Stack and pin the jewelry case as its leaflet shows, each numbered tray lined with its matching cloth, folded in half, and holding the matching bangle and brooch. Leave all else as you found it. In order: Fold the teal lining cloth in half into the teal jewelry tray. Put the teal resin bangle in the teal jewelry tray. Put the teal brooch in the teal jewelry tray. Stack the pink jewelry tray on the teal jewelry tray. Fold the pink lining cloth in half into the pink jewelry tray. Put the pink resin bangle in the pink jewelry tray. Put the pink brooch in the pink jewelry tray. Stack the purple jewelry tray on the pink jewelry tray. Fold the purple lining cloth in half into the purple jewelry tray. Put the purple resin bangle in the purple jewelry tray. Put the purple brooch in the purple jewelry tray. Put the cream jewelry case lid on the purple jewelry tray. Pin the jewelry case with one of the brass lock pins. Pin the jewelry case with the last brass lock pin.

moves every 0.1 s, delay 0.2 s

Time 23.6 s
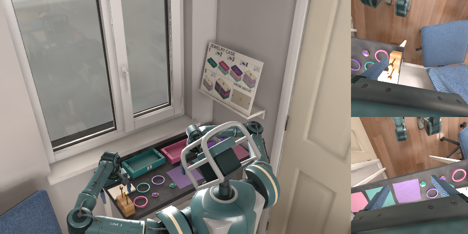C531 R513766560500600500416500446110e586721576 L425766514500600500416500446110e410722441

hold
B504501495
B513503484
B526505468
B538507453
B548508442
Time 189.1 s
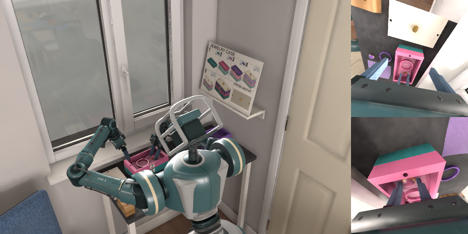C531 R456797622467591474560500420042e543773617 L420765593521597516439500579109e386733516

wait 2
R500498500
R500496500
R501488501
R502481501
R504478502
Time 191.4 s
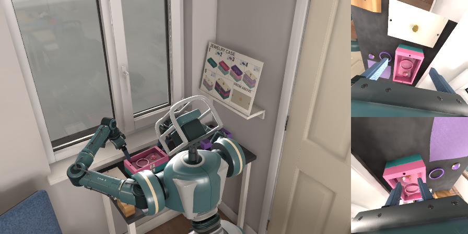C531 R468783627466591474560500420042e552765621 L421765593521597516439500579109e386733516

R508500506 L507500507 B499509501
R508500507 L508500507 B498509500
R507500506 L507500506 B498509501
R507500505 L507500506 B499508501
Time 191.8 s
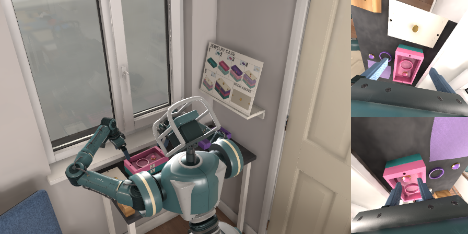C531 R468783627466591474560500420042e551765619 L421765593521597516439500579109e384733516

R506501504 L505500505 B499507501
R504501504 L503500504 B499505500
R502500502 L503500502
R501499501
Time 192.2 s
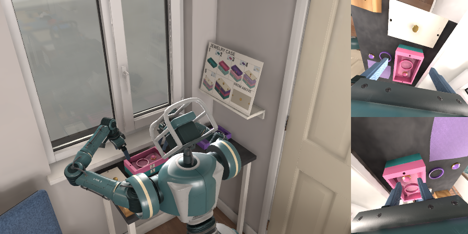C531 R468784627467591474561499420042e551765617 L420765593521597516439500579109e383733516

hold
hold
hold
hold
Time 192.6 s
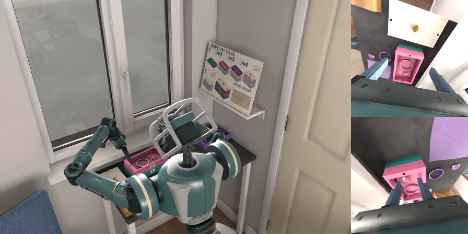C531 R468783627467591474560500420042e551765617 L421765593521597516439500579109e383733517

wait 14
R499500501 L499500500 B500500499
R496500502500499500500 L497500500500499500500 B498501496
R492500503500498500500 L494500500500498500500 B495503491
R488500503500497500500 L492500499500497500500 B493505487
R485500504500497500500 L490500499500497500500 B492506483
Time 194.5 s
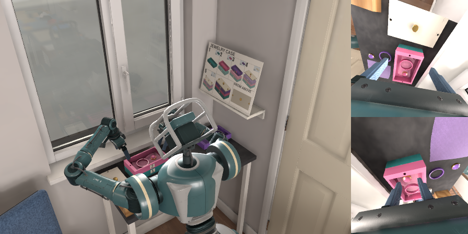C531 R468783628467591474561499420042e550764616 L421765593521597516439500579109e383733517

R484500506500496500500 L488500500500496500500 B491506481
R484500506500496500500 L488500500500496500500 B490506481
R485499506500497500500 L489500500500496500500 B490506482
R486500505500497500500 L490500500500497500500 B491505483
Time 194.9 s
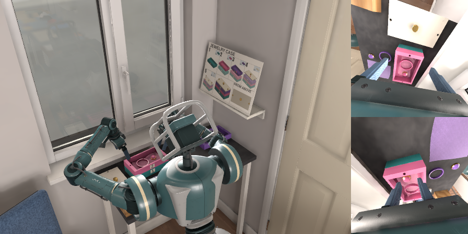C531 R468783627467591474561499421042e548762609 L421765593521597516438500579109e383733517

R489500504 L493500500500498500500 B494504487
R493500503501499501500 L496500500 B496503492
L497500500500499500500 B498501496
R499500500 L499500500
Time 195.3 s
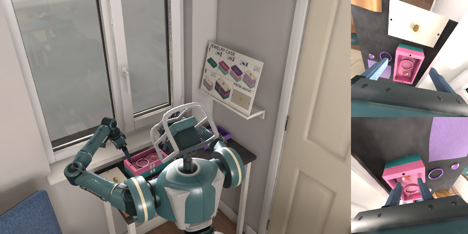C531 R468783627466591474560500420042e547760605 L421765593521597515439500579109e383733517

hold
hold
hold
hold
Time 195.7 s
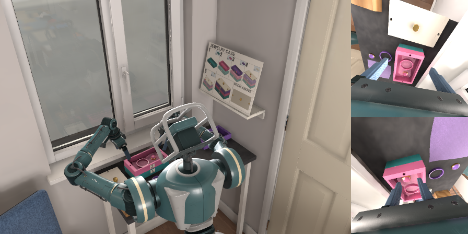C531 R468783627466591475560500420042e548760604 L421765593521597516439500579109e383733517

R502501501
R505502502501500499500 L499499500
R514504506503501497500 L498497500
R523506509504501494500 L497495500
R530508512504501493500 L496494500
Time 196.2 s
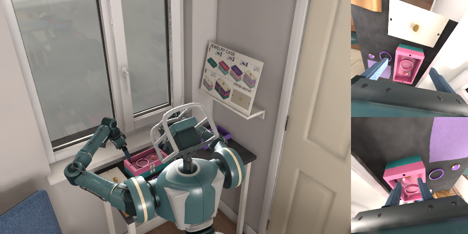C531 R470784628467591476560500420042e550760604 L421765593521597515439500579109e383733517

R531508513505501493500 L496494500
R532508513505501493500 L496494500
R532508513505501492500e522491501 L496494499
R532509513505501492500e521490501 L496494499
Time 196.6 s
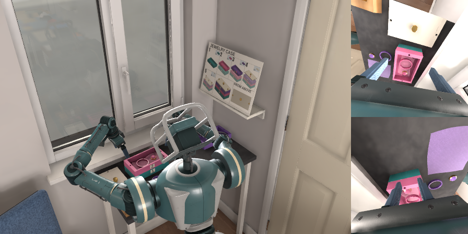C531 R483787633476596483558500419042e558759605 L419762593521597516439500579109e383732517

R532508513505501493500 L496494500
R532508513505501493500 L496494500
R532508513505502492500 L496494500
R532507514506501492500 L496495500
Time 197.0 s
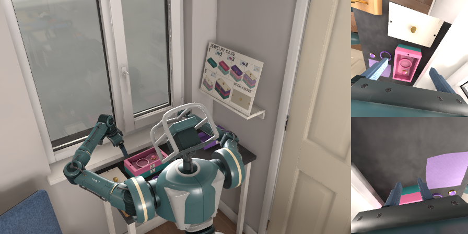C531 R497791639486599490557500418042e567756604 L418760593521597516439500579109e383731517

R532505515506500492500 L497496500
R532504516505500492500 L498496500
R531503516505500492500 L498496500
R531504516506500492500 L498497500
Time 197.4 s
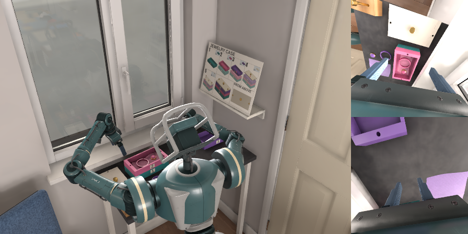C531 R511794645498600499556500417042e573755603 L416758593521597516439500579109e383730517

R531504516506500492500 L498497500
R532503516505500492500 L498497500
R532503516505501492500 L498497500
R531502517505501493500 L498497500
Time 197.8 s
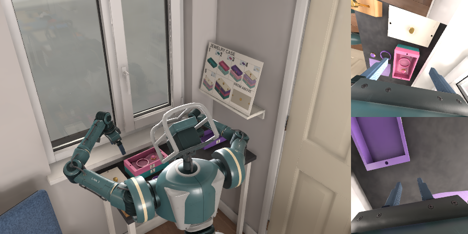C531 R525795652510599507556500417042e578753602 L415756593521597516439500579109e383730517

R530502517504500494500 L499497500
R529502517
R529501517501500499500
R528501518
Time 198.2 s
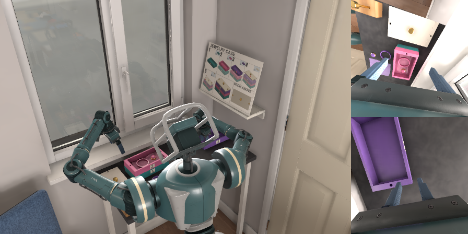C531 R538796660520597513556500417042e583752601 L415755593521597516439500579109e383729517

R527501518 L499500500
R526501517
R523501515
R515501510
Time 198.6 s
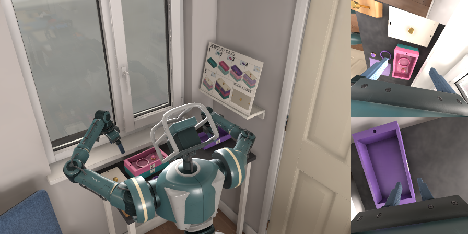C531 R550797667520597513556500417042e585751600 L415755593521597516439500579109e383729517

R507500505
hold
R501500501
hold
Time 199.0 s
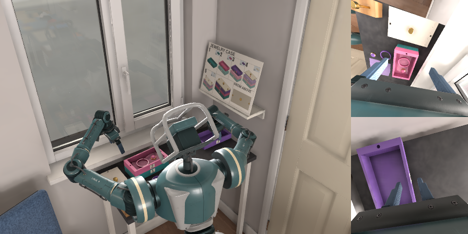C531 R556797671520597513556500417042e585750600 L414755593521597516439500579109e383729517

R500500500
hold
R500501500
R500502500500500500496
R500504500
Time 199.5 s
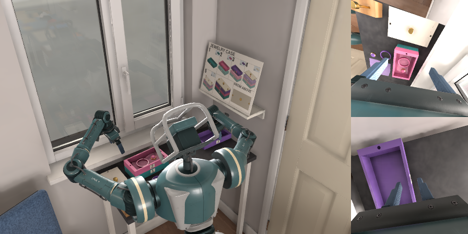C531 R556797671520597513556500417042e585750600 L414755593521597516439500579109e383729517

R500505500
R501506501
R501506501
R501506501500500500496
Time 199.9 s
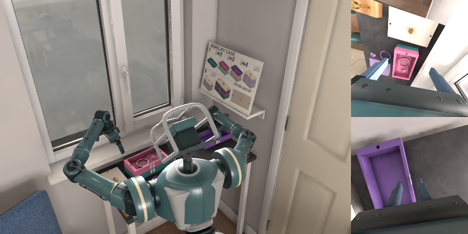C531 R556799671520597513556500417038e585751600 L415755593521597516439500579109e383729517

R501505501
R500505501
R500506501
R501506501
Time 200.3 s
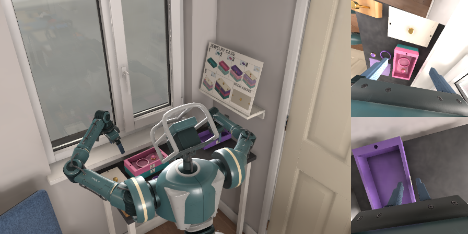C531 R557801672520597513556500417034e585752600 L415755593521597516439500579109e383729517

R501506500500500500496
R501505500
R501505501
R501506501
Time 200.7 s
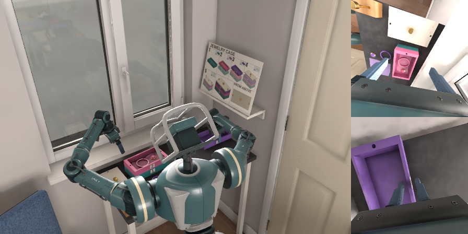C531 R557803672520597513556500417030e585752600 L415755593521597516439500579109e383729517

R500506501
R500505501
R500503500
R501502500
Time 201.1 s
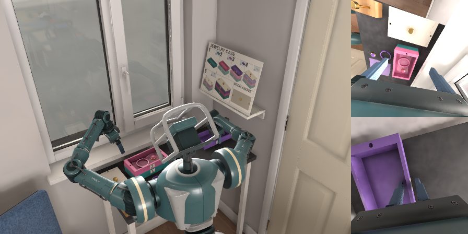C531 R557806672520597513556500417030e584754600 L415755593521597516439500579109e383729517

hold
hold
hold
R500500500500500500470
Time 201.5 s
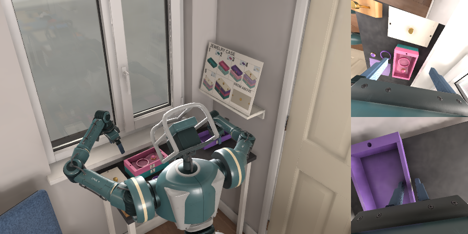C531 R558807673520597513556500417030e585754600 L415755593521597516439500579109e383729517

hold
hold
hold
hold
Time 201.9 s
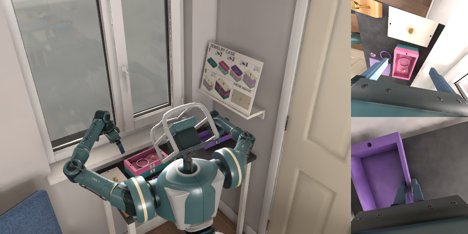C531 R558807672520597513556500417008e585754600 L415755593521597516439500579109e383729517

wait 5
R499498500
R498496499
R494491496501500500500
R490488493 L500500500
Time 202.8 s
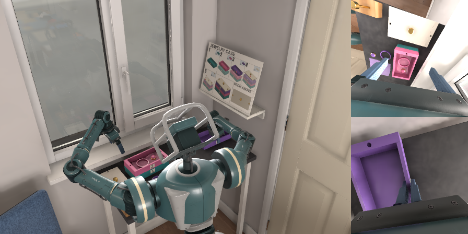C531 R557807672520597513556499417008e584754600 L415755593521597516439500579109e383729517

R484488490
R480492488
R477495486
R477496485
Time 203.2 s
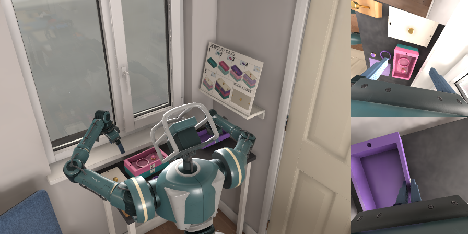C531 R552803669520597514556500417008e585753600 L415755593521597516439500579109e383729517

R477495486
R478495486
R478494486
R478492486
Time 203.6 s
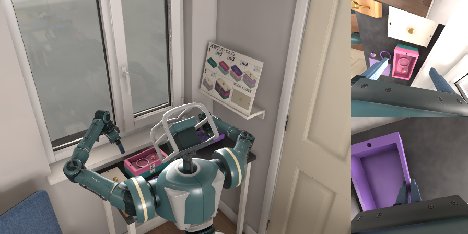C531 R542801663520597514556500417008e583754601 L415755593521597515439500579109e383729517

R478490487
R479489487
R480488487
R480488487
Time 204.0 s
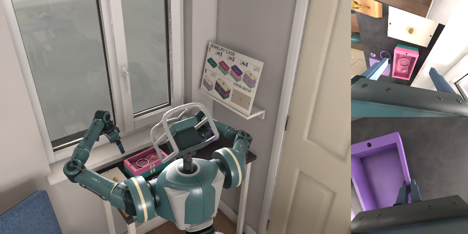C531 R533798657520597514556500417008e579754602 L415755593521597515439500579109e383729517

R479488486e491492505
R479489486e492488505
R479489487500500500500e491486505
R479489487e490485505
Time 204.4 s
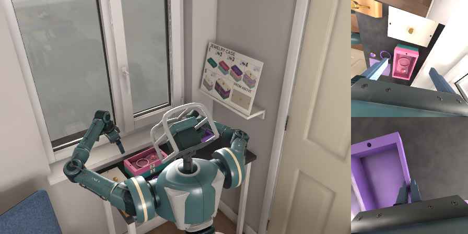C531 R524793651520597514556500417008e576751604 L415755593521597515439500579109e383729517

R479488486e491486504
R479488486e489488504
R479489486e488486504
R480490486e490485503
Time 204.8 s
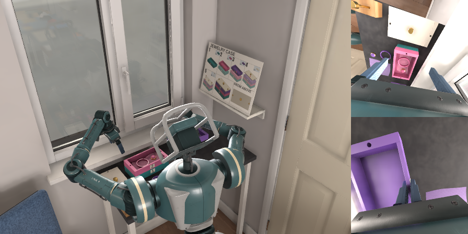C531 R515788645521597514556500417008e571745606 L415755593521597516439500579109e383729517

R479491485e488486503
R479493485500499501500e487486503
R478496484e486486502 Le500499500
R478498484e484488502
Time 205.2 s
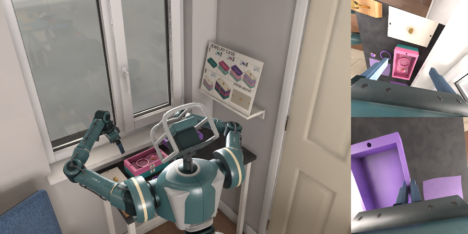C531 R506784639520597514556500417008e565739607 L415755593521597515439500579109e383729517

R478499484501499500500e482493502
R478499484e483491501
R478500484500499501500e484488500
R478499485500499501500
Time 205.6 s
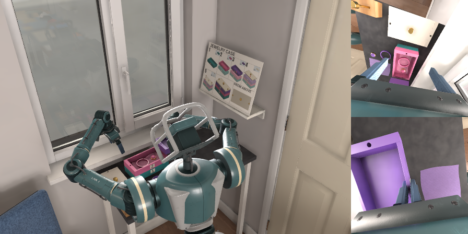C531 R498784633520597514557500418008e560736608 L415755593521597516439500579109e383729517

R479498485
R478498485501499500500
R478499484
R478499484500499500500
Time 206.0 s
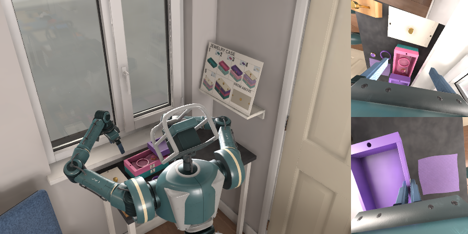C531 R488784626520597514558500418008e552732608 L414755593521597515439501579109e383729517

R478499485500499501500
R478500485500499501500e480494497
R478500484e481490496
R479499484501499500500e479490495
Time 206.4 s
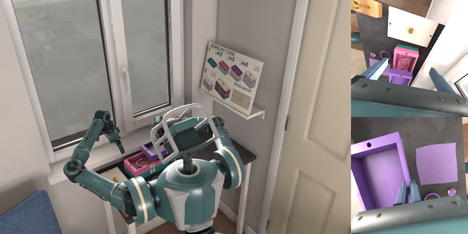C531 R477784618520597514559500419008e541732607 L415755593521597515439500579109e383729517

R478499484
R478499485500499501500
R478501486500499501500
R478503486
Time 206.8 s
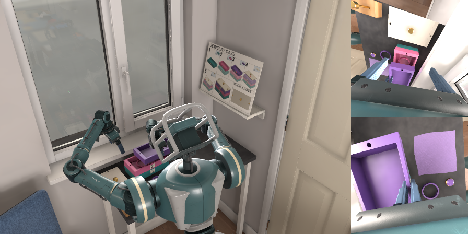C531 R468784611520597515560500420008e532729604 L415755593521597516439500579109e383729517

R479503486
R482502488
R488501492
R494500496
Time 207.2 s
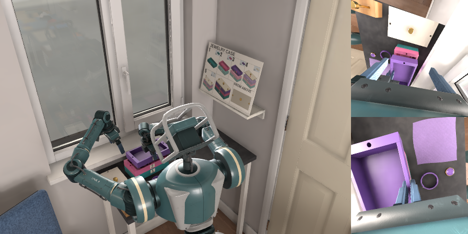C531 R460785606519597515561500421008e525730602 L414755593521597515439500579109e383729517

hold
R499499500
hold
hold
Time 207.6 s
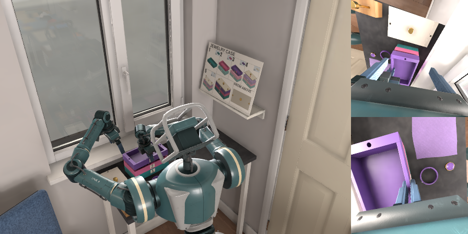C531 R456785603519597515561500420008e521730600 L415755593521597516439500579109e383729517

hold
R501500501
R501501501
hold
R500501501
R500501501
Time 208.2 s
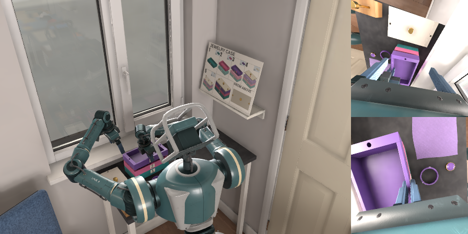C531 R456786604519597515561500421008e521731600 L415755593521597516439500579109e383729517

R500501501
R500501500
R500501500
R500501500
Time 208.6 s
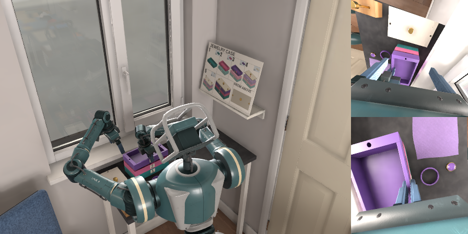C531 R457787604519597515561500420008e521731600 L415755593521597516439500579109e383729517

R500501500
R500501500
R500501500
R500501500
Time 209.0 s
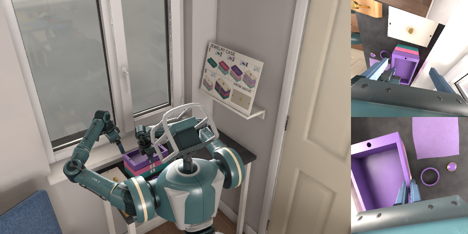C531 R457788604519597515561500421008e521731600 L415755593521597516439500579109e383729517

R500501500
R500501500
R500501500
R500502500
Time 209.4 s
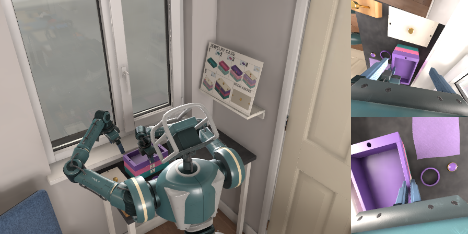C531 R457788604519597515561500421008e522732601 L415755593521597516439500579109e383729517

hold
R500499500
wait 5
R500500500500500500522
hold
hold
hold
hold
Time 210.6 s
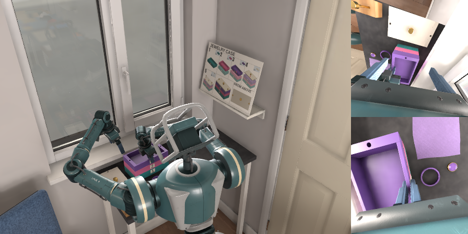C531 R457789604519597515561500421008e522732601 L415755593521597516439500579109e383729517

hold
hold
hold
hold
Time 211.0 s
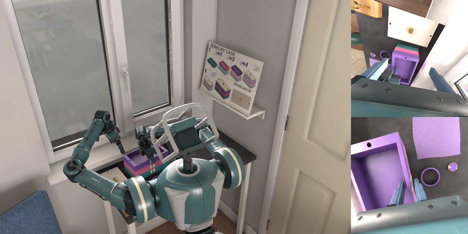C531 R457789604519597515561500421030e522732601 L415755593521597516439500579109e383729517

hold
R499498500
R499494500 L502501499500500500495
R499484499 L505502496
R500476499500501500503 L508504494500500500495
R506477499499501500500e506482500 L514506493500501501495
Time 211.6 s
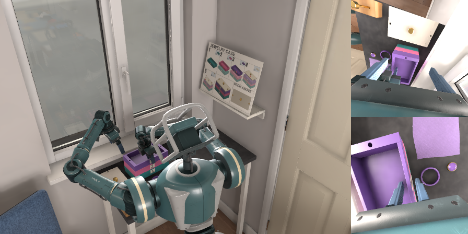C531 R456787604519597515561500421030e521730600 L415755593521597516439500579104e383729517

R514484500499501501504e516482504 L520509494499501502495
R523492500498501502500e525488508 L526512495498502502495
R528499500498502503500e532497511 L529515495498502502495
R531502500498502503500 L531516495498502502495
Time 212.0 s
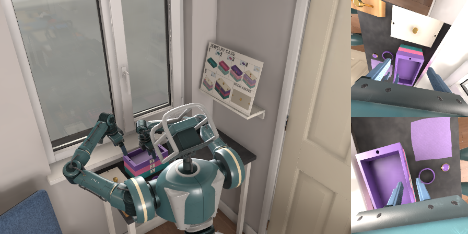C531 R460778604518597514560500420034e528724602 L422758590519597515440500580094e383730517

R531503500498502503504 L531515496499502503495
R531503500497502502500 L531515495498502503495
R531502500497502502500 L531515495498502502495
R531502501498502503500 L531515496498502502495
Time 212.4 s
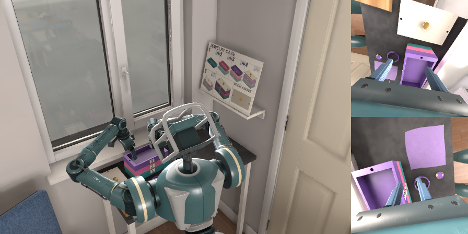C531 R474779604514599510557501418038e543725606 L435765588516598512442499582084e386732522

R531503501498502503500 L531515496498503503495
R529506501498502502500 L531516497498502503495
R526508501498502502503 L530517499498501503495e516502519
R523510501498501502500 L530517501498501502495e518500519
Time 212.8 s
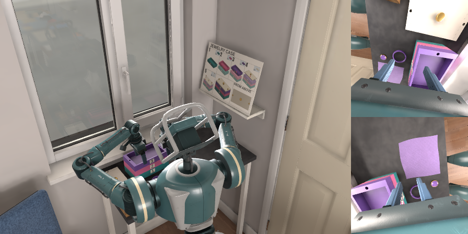C531 R487780604510599506555500416038e559727607 L449772586512599508445500584074e392734530

R522511502498501502500e527506497 L530517503498501502495e521502520
R522511502498501502500 L529517503498500503495
R521511502499500502500 L529517503499500503495
R521513502499500502500 L530519503499501503495
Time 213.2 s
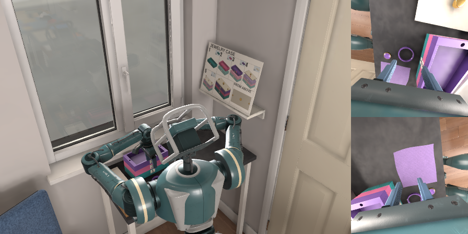C531 R496784605507600504553499415041e568730606 L461778586509600505446501584067e398734536

R521512503499501502500 L530518504498501503495
R522512503499501502500 L530518503498501503495
R521513502498500502500 L529518503499501503495
R519515502498500502500 L526520504499500502495
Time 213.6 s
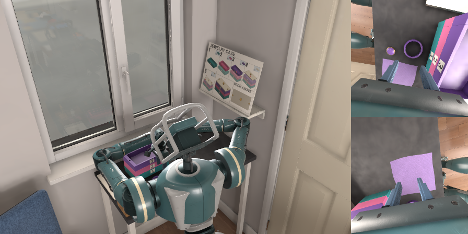C531 R507790606503600502552500415041e582733603 L475787588503600502447500585054e412738547

R516518502 L523522505499500501495
R512521502 L518525505499500501495
R508521501 L514525505500500500495
R505515501 L508518503500500500496
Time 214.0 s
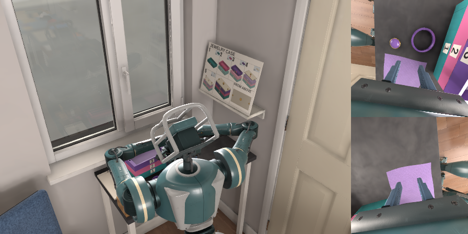C531 R514797607501600500553499415041e589737599 L486796590500600500447500585044e422742552

R502507500 L503508502
R501502500 L501502500
hold
L500500500
